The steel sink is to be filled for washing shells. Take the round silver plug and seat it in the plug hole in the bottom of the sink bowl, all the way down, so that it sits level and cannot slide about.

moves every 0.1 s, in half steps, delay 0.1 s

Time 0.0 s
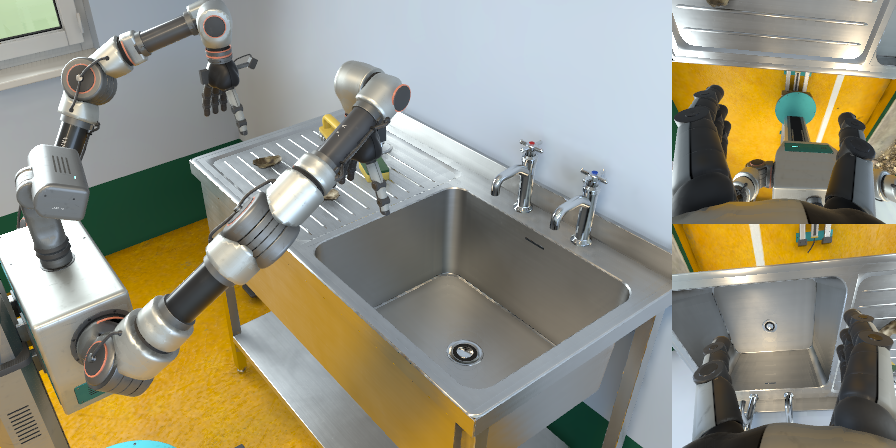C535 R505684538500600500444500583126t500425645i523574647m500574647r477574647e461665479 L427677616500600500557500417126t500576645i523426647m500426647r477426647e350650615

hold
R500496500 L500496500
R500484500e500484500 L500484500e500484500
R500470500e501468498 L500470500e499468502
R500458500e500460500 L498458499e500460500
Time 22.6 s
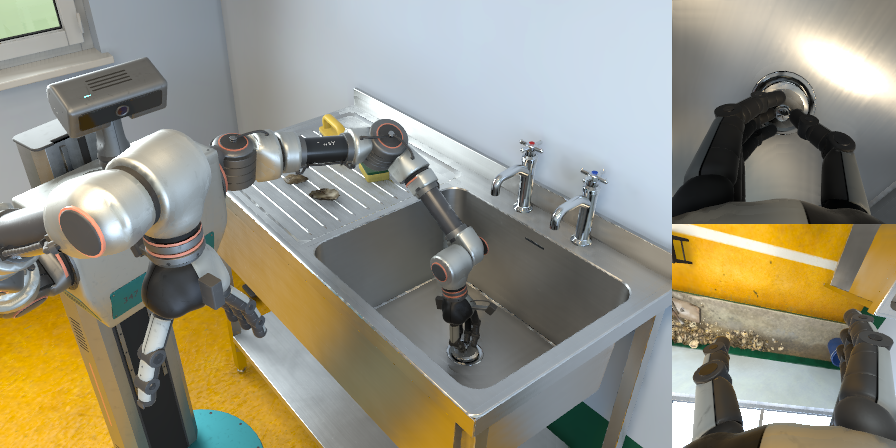C535 R454642384500600500564500577126t500425645i523574647m500574647r477574647e386623410 L567805549518598490450500413015t500515645i523493644m500482647r477486645e520696608

Lt500496499i500498501r500498501
Lt500494498m500512496r500499501
Lt500492497i500500499
L499512502t500491497m500513496r500499501
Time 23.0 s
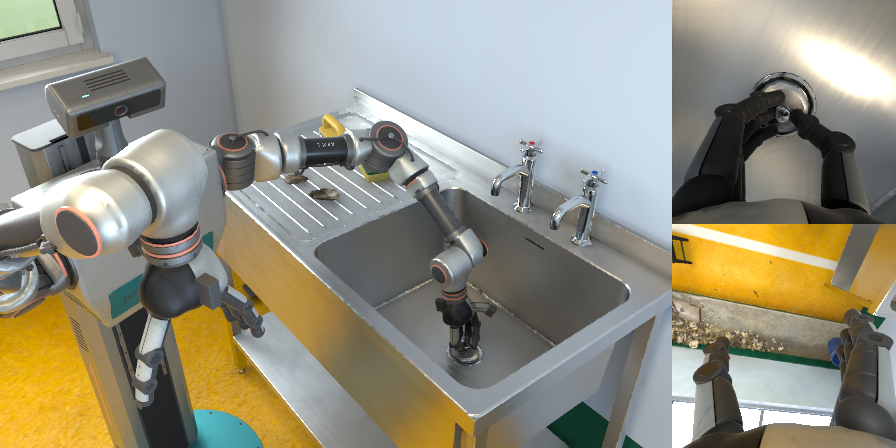C535 R454642384500600500564500577126t500425645i523574647m500574647r477574647e386623410 L567805549519598490450501413015t500515645i523492645m500483647r477487644e520697608

L499510502t500493498i500501500m500510497r500500501
L499506502t500498499m500503499e501498498
L499500502t500501500i500499501m500499500r500499500e503492497
L499498502t500502500i500498500m500499500e501494498
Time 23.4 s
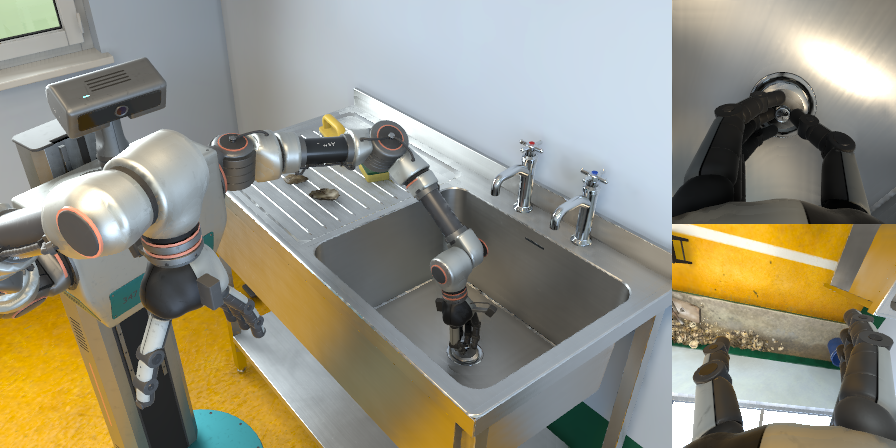C535 R454642384500600500564500577126t500425645i523574647m500574647r477574647e386623410 L566805549518598490450501413017t500516645i523492645m500481647r477487645e520696608

L500496500t500502500i500497500m500499500r500497500e499500504
L500482500t500503500i500496500m500498500r500497500e498494509
L502466501t500506500i500491501m500495500r500493501
L500448500t500511499i500484501m500490499r500487501
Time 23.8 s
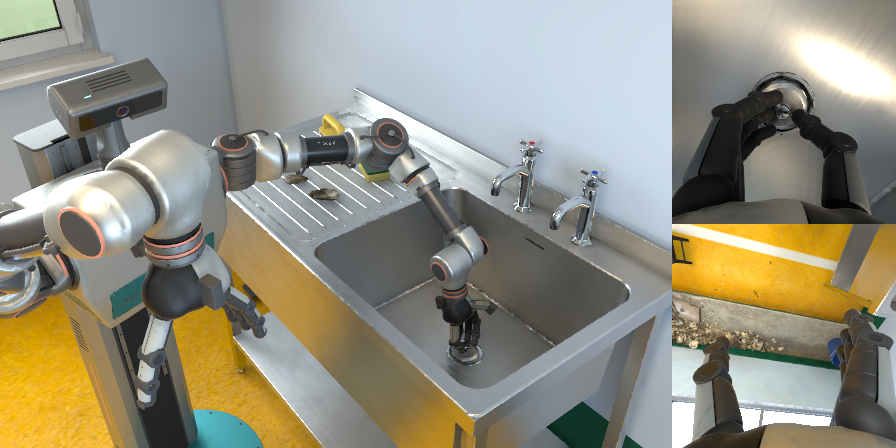C535 R454642384500600500564500577126t500425645i523574647m500574647r477574647e386623410 L567801549519598490450500413023t500519645i523488645m500479647r477483645e520694610

L497432500t500515500i500480501m500486499r500481502
L494412500t500518500i500479501m500483500r500479502
L493398499t500520500i500479501m500482500r500479501
L487394497500500503500t500520500i500480500m500482500r500480500
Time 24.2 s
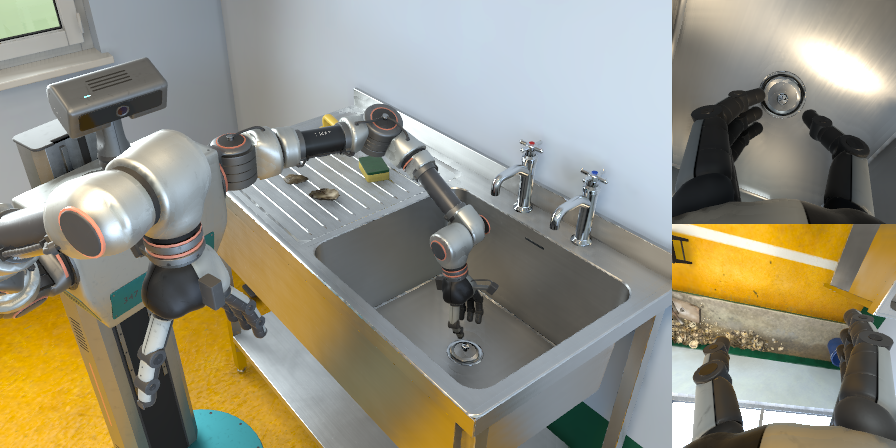C535 R454642384500600500564500577126t500425645i523574647m500574647r477574647e386623410 L565782549519598490450500413057t500537645i523464647m500461647r477461647e516687618

L481394497t500521500i500480500m500482500r500480500
L476396498t500521500i500481500m500481500r500481500
L471396497t500520499i500482499m500481499r500485500e481476526
L467398496t500521499i500483499m500483499r500488500e482474521
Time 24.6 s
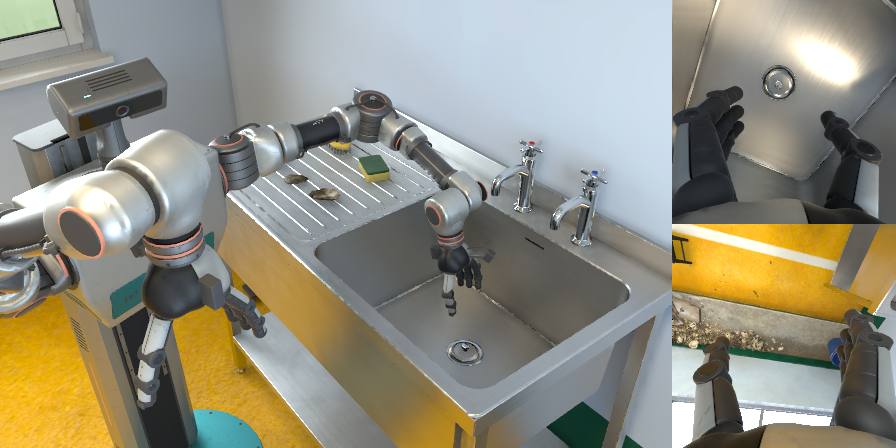C535 R454642384500600500564500577126t500425645i523574647m500574647r477574647e386623410 L560759548518598489450500413103t500560646i523441647m500439647r477438647e512682626

L463400495i500485499m500490500r500491500e486482520
L463404495t500510500m500493500r500492500
L466412497t500505500i500496500
L471428497502500501500
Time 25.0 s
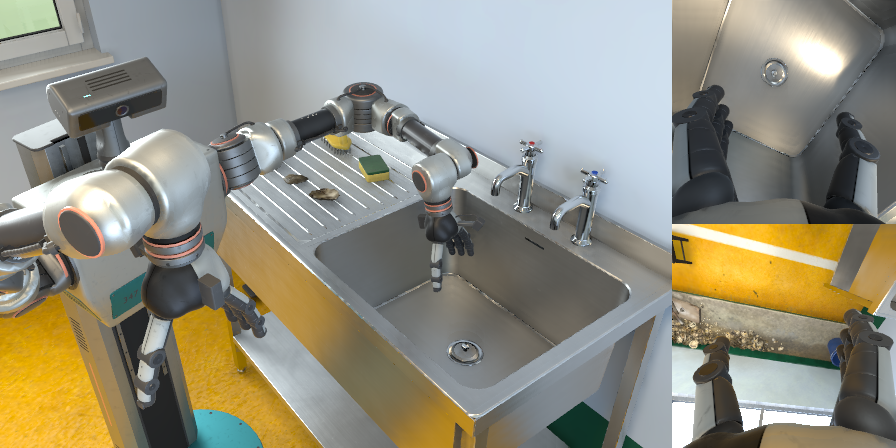C535 R454642384500600500564500577126t500425645i523574647m500574647r477574647e386623410 L552738548518598489450500413126t500575645i523426646m500426647r477426647e508679630

L479444498
L488468498
hold
hold
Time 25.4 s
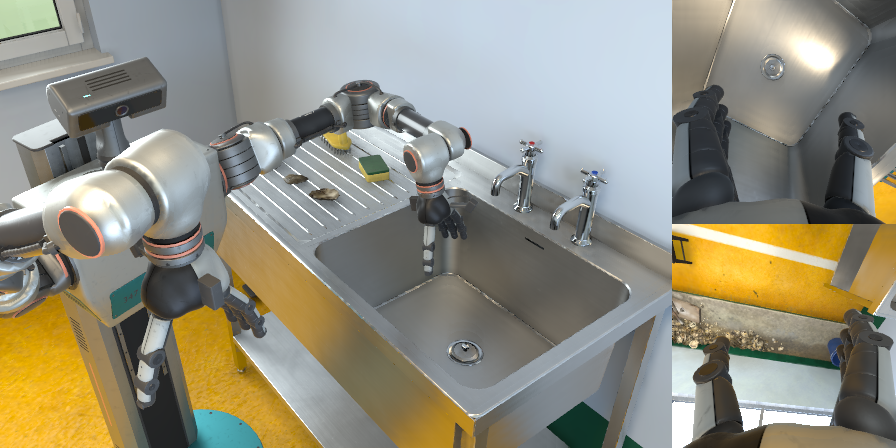C535 R454642384500600500564500577126t500425645i523574647m500574647r477574647e386623410 L549730547518598490450500413126t500576645i523426646m500426647r477426647e508678630

hold
hold
hold
hold
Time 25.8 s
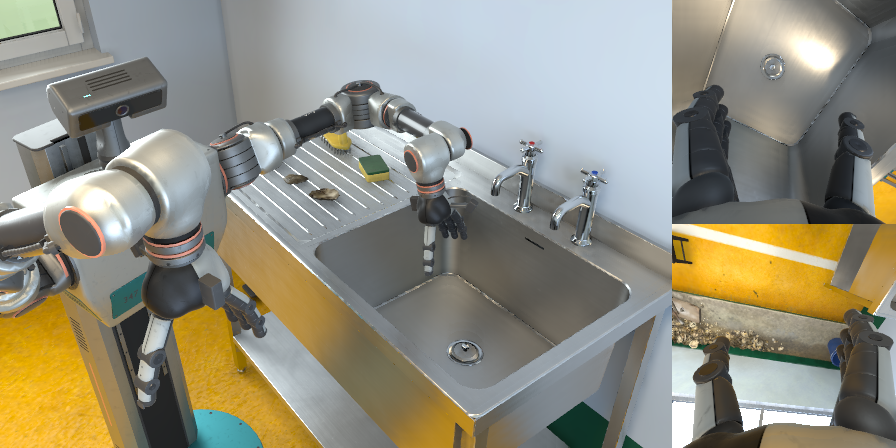C535 R454642384500600500564500577126t500425645i523574647m500574647r477574647e386623410 L549730547518598490450500413126t500576645i523426646m500426647r477426647e508678630

hold
hold
hold
hold
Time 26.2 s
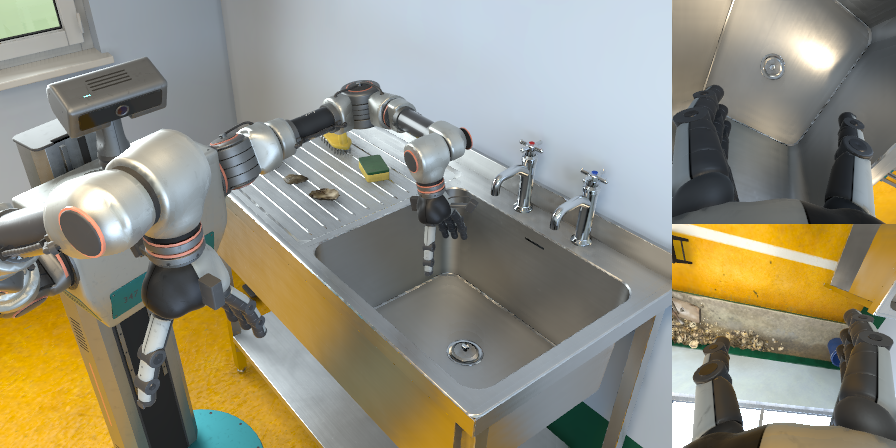C535 R454642384500600500564500577126t500425645i523574647m500574647r477574647e386623410 L549730547518598490450500413126t500576645i523426646m500426647r477426647e508678630

done
